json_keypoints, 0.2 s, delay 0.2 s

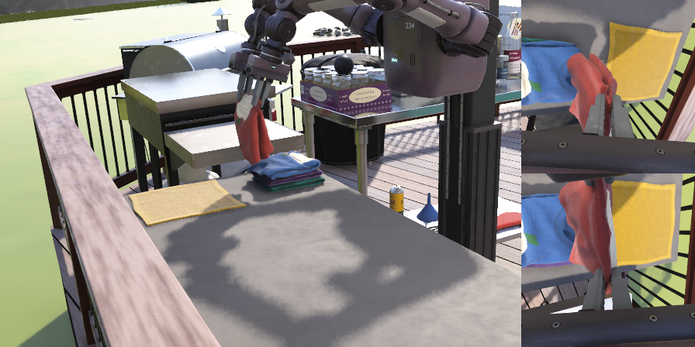R 578 -181 1067, 34 12 -93, 94 1 34, 8. L 577 -67 1067, 34 -12 -93, 94 2 34, 8. Base. Camera 1191 1457 1375, -35 -89 -30, -92 39 -7
{"right": {"points": [537.2, -194.9, 1179.0, 565.0, -180.9, 1062.3, 591.2, -180.5, 1071.9]}, "left": {"points": [536.4, -52.4, 1178.7, 590.4, -66.2, 1071.5, 564.5, -66.8, 1062.1]}, "base": [0.0, 0.0, 0.000]}

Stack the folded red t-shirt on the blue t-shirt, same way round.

{"right": {"points": [526.4, -194.7, 1162.2, 565.1, -180.6, 1048.7, 588.9, -180.3, 1059.9]}, "left": {"points": [526.6, -52.1, 1161.8, 587.5, -65.4, 1058.5, 565.5, -66.2, 1048.5]}}
